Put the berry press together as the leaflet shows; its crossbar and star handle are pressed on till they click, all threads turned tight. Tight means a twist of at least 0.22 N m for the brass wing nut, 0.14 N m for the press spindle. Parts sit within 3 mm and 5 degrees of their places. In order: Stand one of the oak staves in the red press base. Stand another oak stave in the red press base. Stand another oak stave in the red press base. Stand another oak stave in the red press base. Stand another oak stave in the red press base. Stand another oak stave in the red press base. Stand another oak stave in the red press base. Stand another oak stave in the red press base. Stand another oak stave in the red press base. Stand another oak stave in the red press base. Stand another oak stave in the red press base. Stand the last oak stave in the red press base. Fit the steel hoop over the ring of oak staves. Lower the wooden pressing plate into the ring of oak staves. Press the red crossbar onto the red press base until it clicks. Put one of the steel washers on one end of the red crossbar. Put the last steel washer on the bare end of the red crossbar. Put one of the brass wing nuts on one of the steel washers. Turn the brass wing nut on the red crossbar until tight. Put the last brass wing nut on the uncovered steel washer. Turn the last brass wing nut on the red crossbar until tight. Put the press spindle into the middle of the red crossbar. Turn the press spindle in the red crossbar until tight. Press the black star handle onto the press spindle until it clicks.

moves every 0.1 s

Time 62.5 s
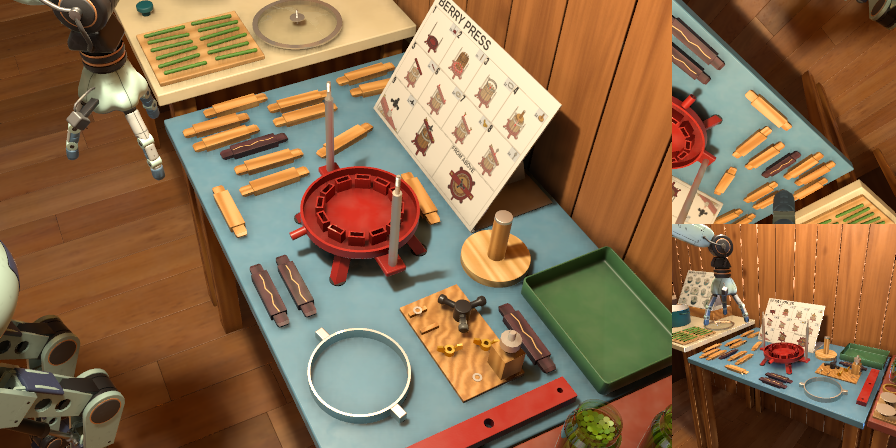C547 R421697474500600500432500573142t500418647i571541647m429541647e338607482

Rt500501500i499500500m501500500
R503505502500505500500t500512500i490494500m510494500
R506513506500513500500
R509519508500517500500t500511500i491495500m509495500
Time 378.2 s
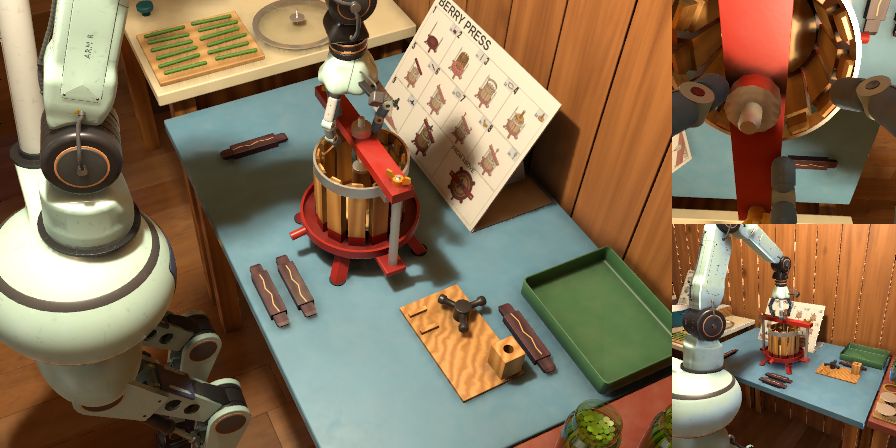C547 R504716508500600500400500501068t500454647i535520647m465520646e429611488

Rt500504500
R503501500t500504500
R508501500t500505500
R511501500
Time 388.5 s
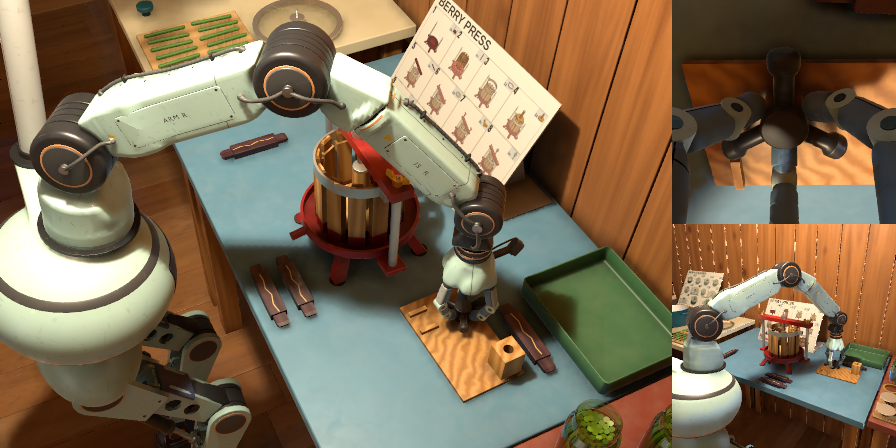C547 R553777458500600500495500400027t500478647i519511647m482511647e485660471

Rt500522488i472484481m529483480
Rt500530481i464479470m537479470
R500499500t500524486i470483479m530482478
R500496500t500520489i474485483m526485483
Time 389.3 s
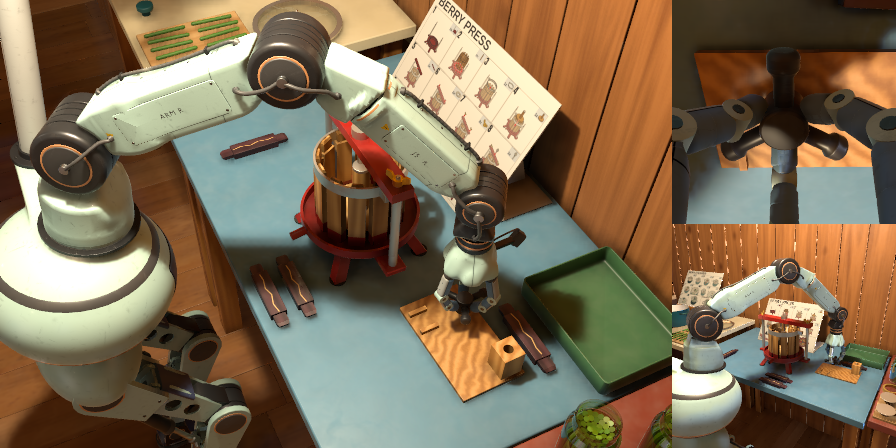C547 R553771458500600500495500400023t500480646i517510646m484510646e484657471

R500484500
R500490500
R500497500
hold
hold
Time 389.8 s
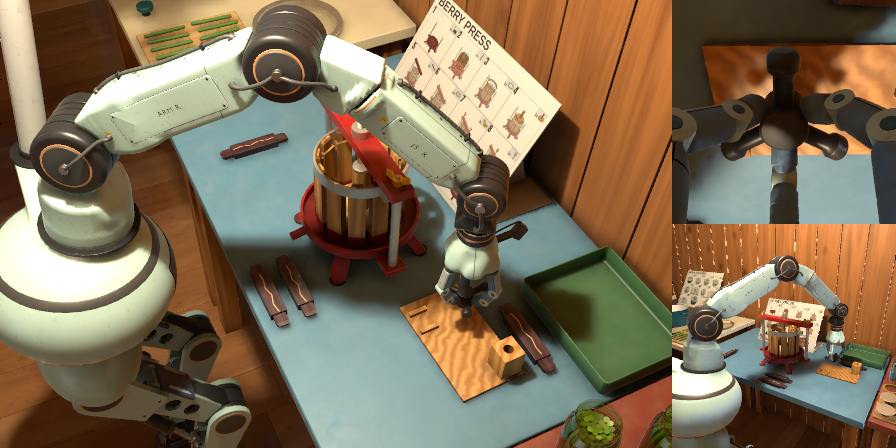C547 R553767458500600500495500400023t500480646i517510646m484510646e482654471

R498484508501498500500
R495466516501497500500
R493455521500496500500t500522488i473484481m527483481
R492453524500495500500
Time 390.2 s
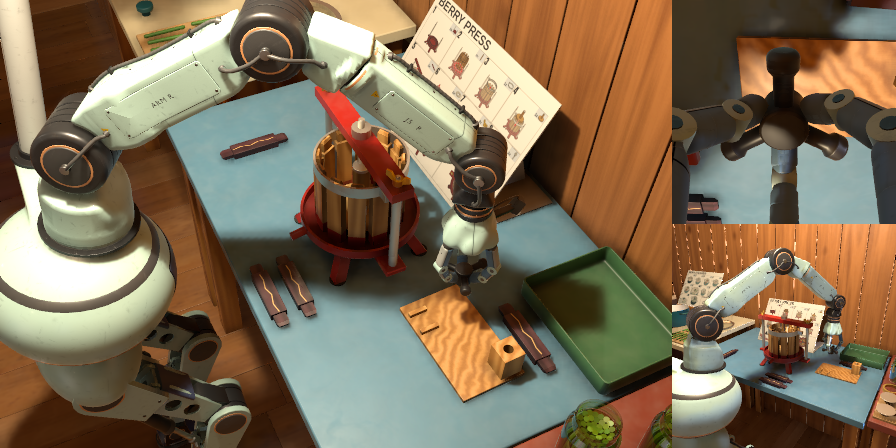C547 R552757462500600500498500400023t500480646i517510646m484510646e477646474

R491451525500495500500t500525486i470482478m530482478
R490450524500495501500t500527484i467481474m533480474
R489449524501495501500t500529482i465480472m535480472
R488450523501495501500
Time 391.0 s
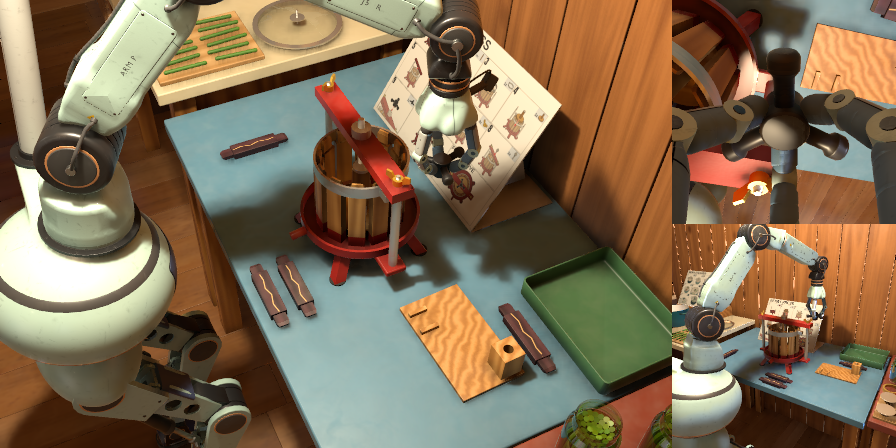C547 R541715484501600501516500401023t500481645i517510645m484510646e455624485

R463480537501489501500
R460482534501489500500
R456483530501489500500
R455486526501490500500
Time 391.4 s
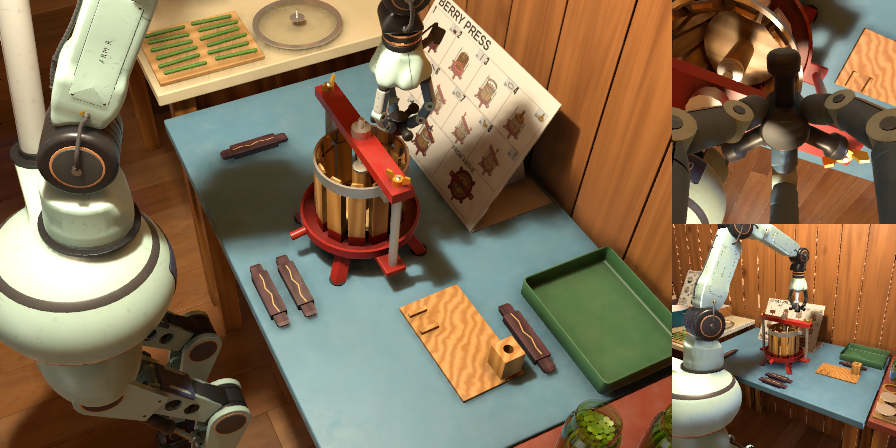C547 R521705501501600502534501406023t500481645i517510645m484510646e438615488

R463495519501492501500
R474503512500494501500
R487504506
Rt500526485i468481475m532480475
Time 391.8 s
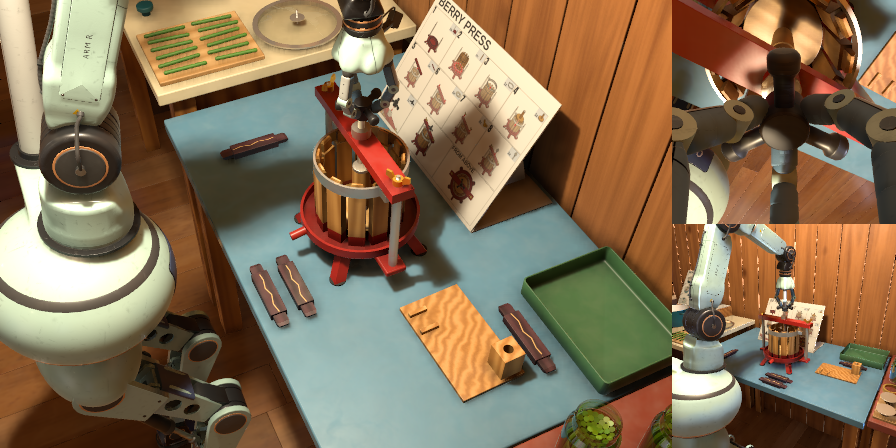C547 R510705507501600502542501409023t500481645i517510645m484510646e429611488

Rt500523487i471482479m529482479
Rt500520490i474485483m525484483
R500501500
R500503500
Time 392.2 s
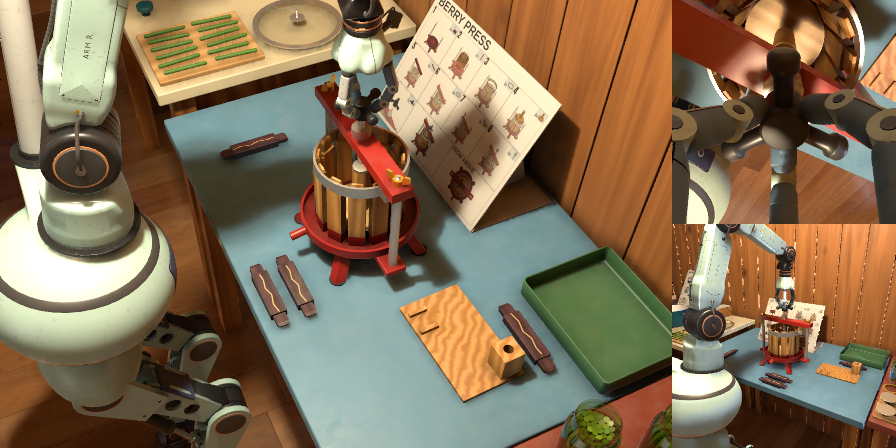C547 R509705507501600502542501409023t500480645i517510646m483509646e429611488

R500504501499500500500
R500505501
R500506500
R500506500
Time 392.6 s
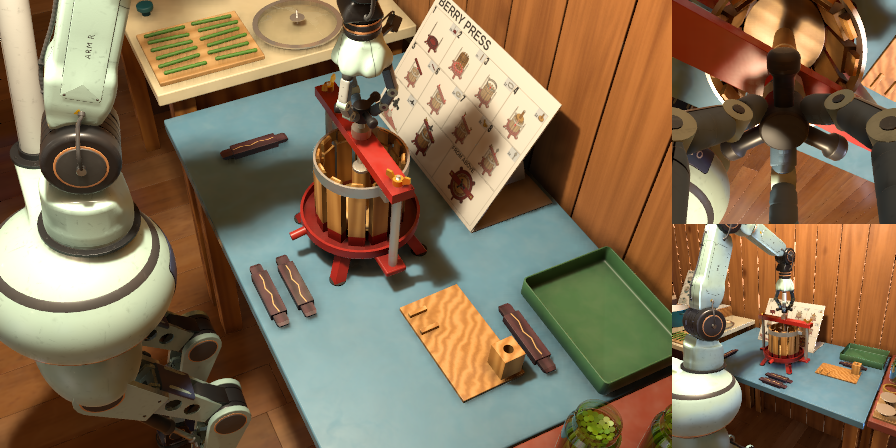C547 R509707508501600501542501409023t500480646i517510646m483509646e430611488

R500506500
hold
hold
hold
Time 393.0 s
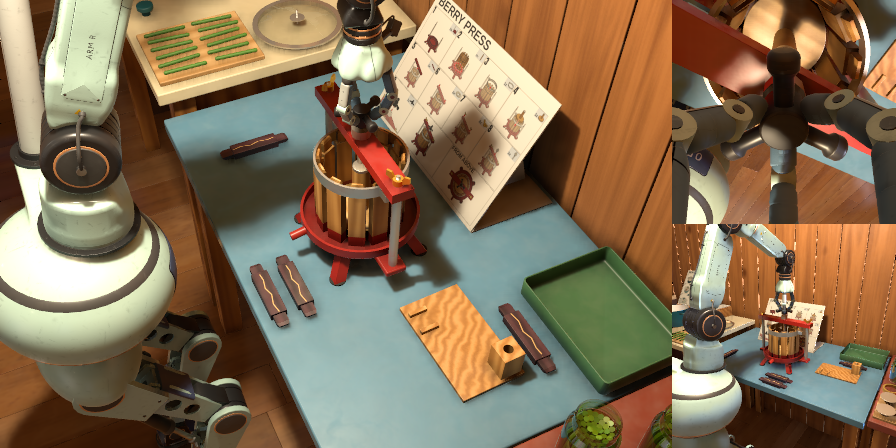C547 R509709508501600501542501409023t500480646i517510646m483509646e430611488

R500505500
R500510499
R500511499
R500510500
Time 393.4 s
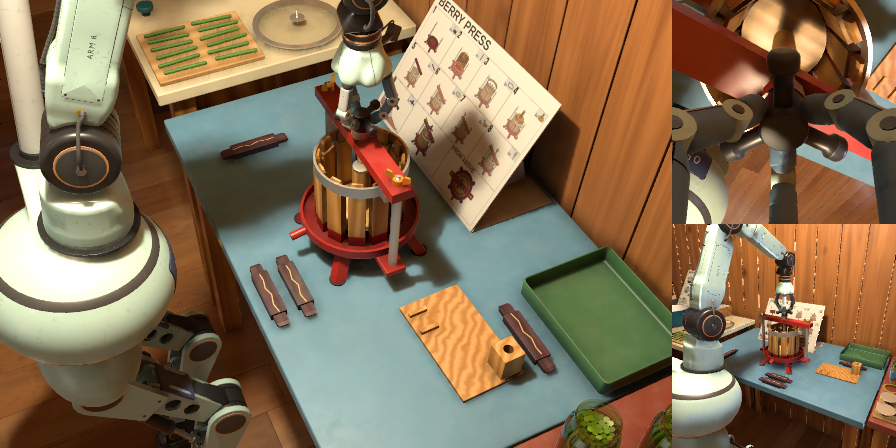C547 R509711508501600501542501409023t500480646i517510645m483509646e431612489

R500513500t500523487i472483480m529484480
R500515500t500526485i468482477m533482476
R500514500t500529482i466480473m535481472
Rt500528483m534481474
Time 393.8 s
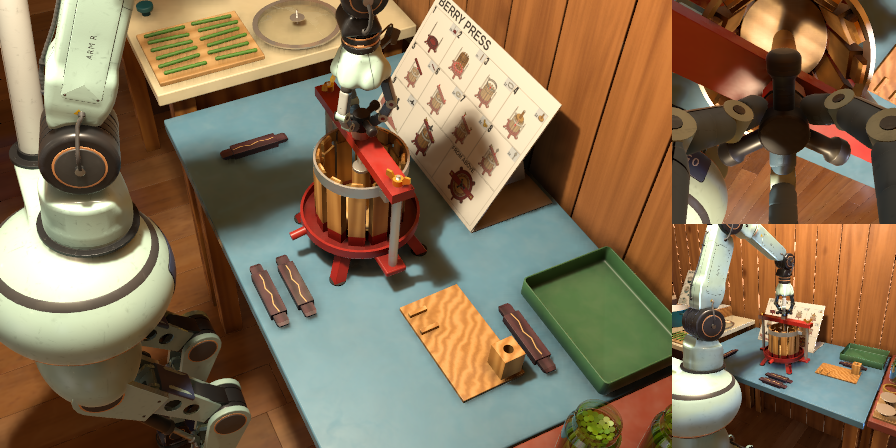C547 R509712507501600501542500409022t500481645i517509645m484508644e432612489

hold
Rm534482475
R501510500
R501507500
R501503500
R501500500
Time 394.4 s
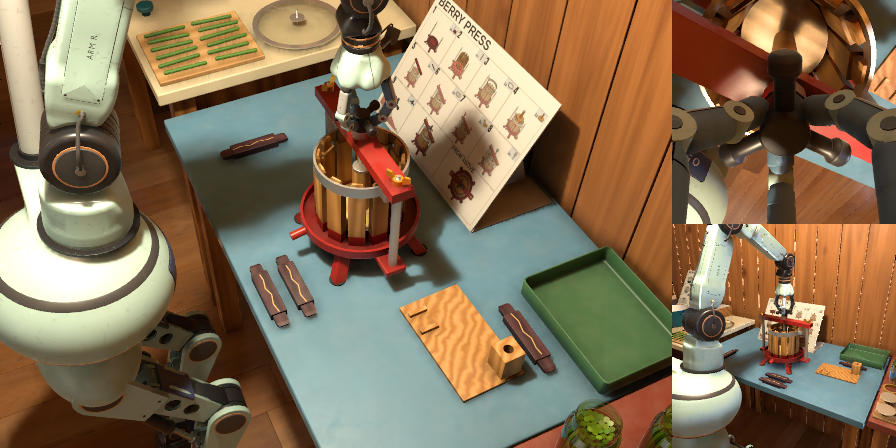C547 R509712508501600501542501409021t500481645i517510645m484507644e431612489

R501497500
R501496500
R501495500
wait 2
Rt500515493i481489489m520490489
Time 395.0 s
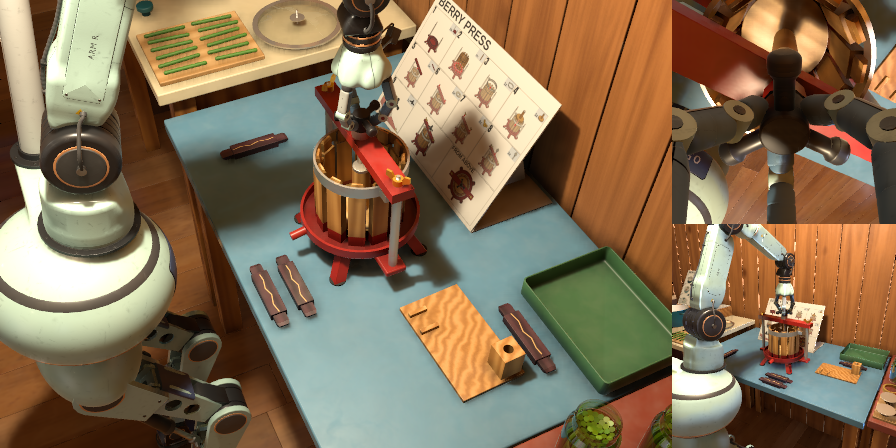C547 R509712508500600501542501409022t500481645i517510645m484507645e432612489

Rt500500499i499500500m501500500
Rt500498500i502501500m498501500
Rt500496500i503502500m497502500
Rt500492500i507504500m493505500
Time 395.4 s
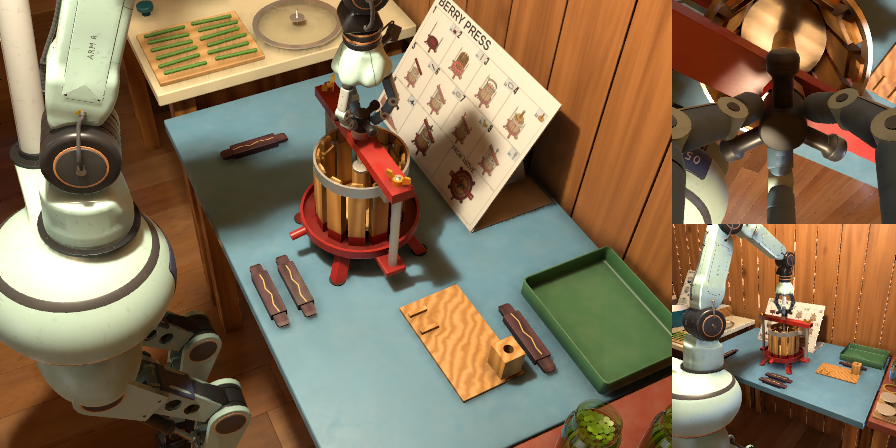C547 R509711508501600501542501409029t500477646i519511646m480509646e431612489

Rt500490500i508504500m492507500
Rt500493501
Ri503502501m497504501
R499498500t500500501i501501501
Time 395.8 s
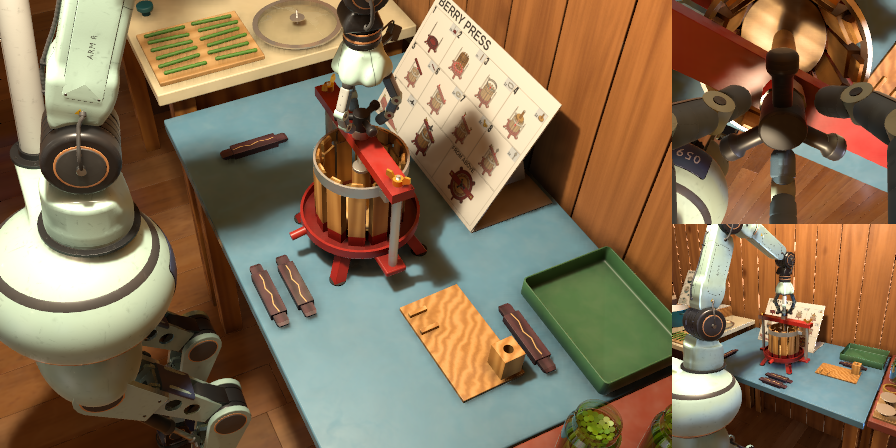C547 R509711508501600501542501409046t500469646i526515646m473515646e431612489

R499493500
R500483500
R500473500
R493469498
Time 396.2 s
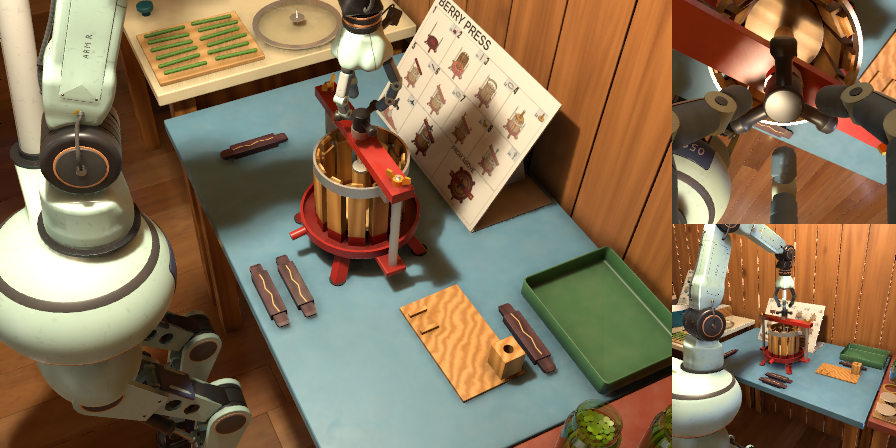C547 R509702508501600501542501409046t500469647i527516647m473515647e428611488

R483470495
R474475493
R467482492499500501500
R464486491
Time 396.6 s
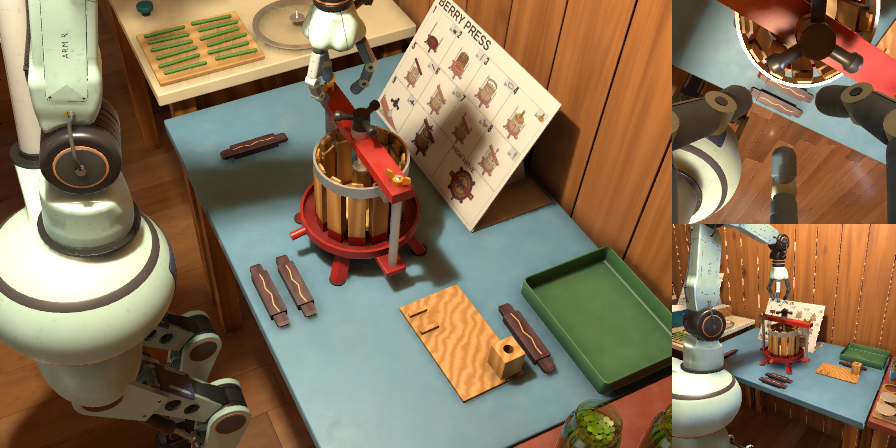C547 R499693505501600501542500409046t500469647i527516647m473515647e415608485

R464487490
R472491492
R487496497
hold
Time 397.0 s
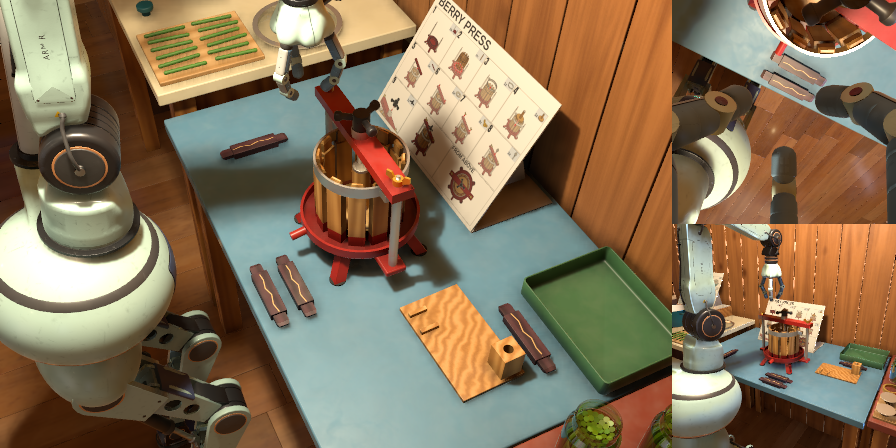C547 R487688502501600500542500409046t500469647i527516647m473515647e404606482

hold
hold
hold
hold
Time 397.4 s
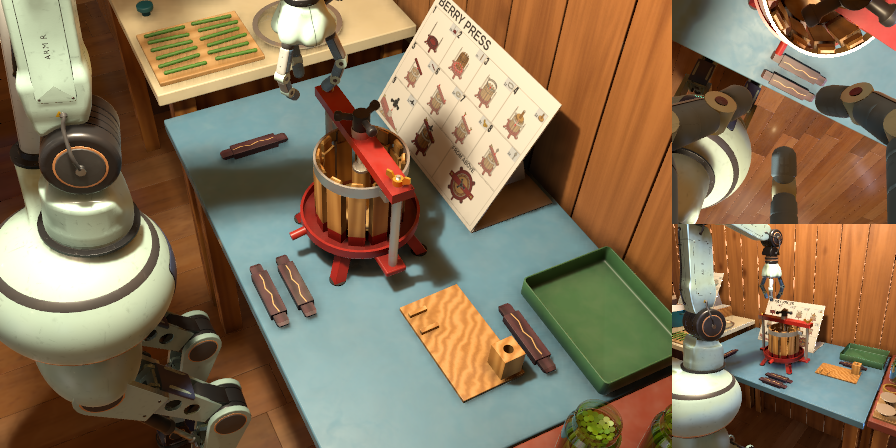C547 R487689502500600500542500409046t500469647i527516647m473515647e404606482

hold
hold
hold
hold
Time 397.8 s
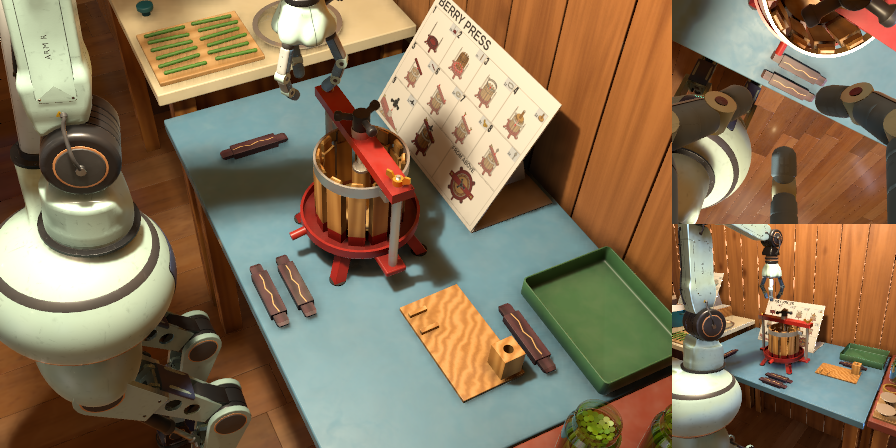C547 R487689502500600500542500409046t500469647i527516647m473515647e404606482

hold
hold
hold
hold
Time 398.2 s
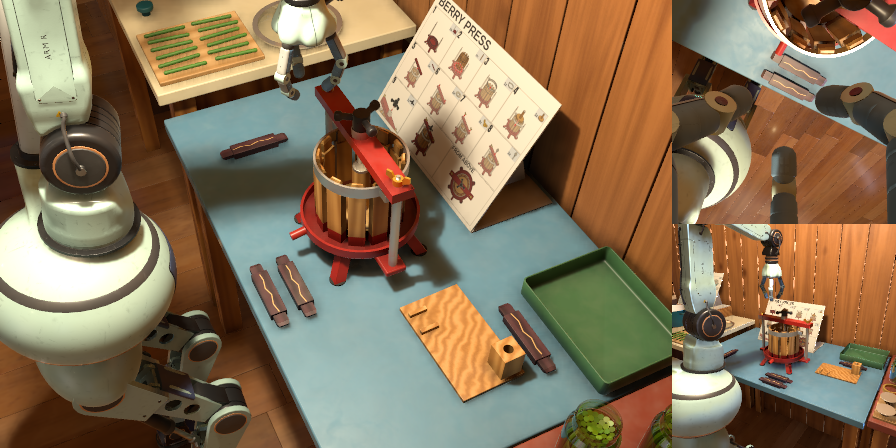C547 R487689502500600500542500409046t500469647i527516647m473515647e404606482

done
